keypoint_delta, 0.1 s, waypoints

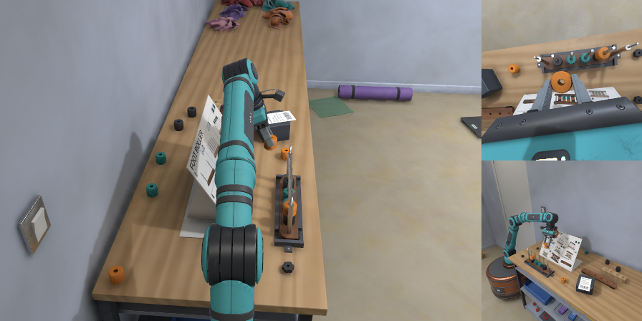R 88 737 1146, 40 92 1, 2 0 -100, 38. Base. Camera 1824, 0 58 81, 100 0 0

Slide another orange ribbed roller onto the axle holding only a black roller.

R552533518505499456500500532 B500500500
